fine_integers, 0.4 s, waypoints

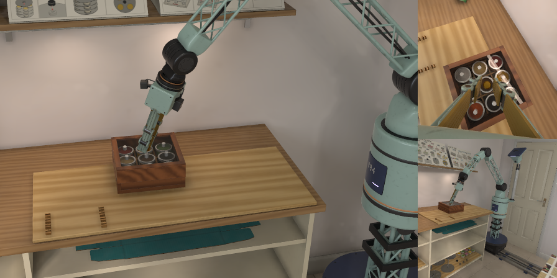R 932 -136 133, 30 -19 -94, -53 -85 0, 36. Camera 1190 1565 1066, -24 -85 -47, -97 26 2
93225,-13609,13291,28791,-8241,5214,3551

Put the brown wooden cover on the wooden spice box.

93202,-13612,13895,28791,-8241,5229,4546
